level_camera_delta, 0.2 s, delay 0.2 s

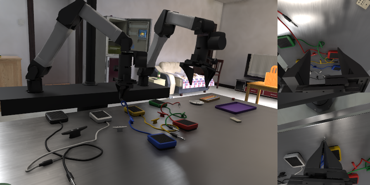R -67 231 912, 1 100 -4, 94 1 33, 5. L 281 143 898, -14 97 -19, 71 -3 -70, 75. Camera 1088, 2 22 98, 100 -7 0

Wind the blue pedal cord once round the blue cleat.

R540491505502519484496 L518499508492523502500
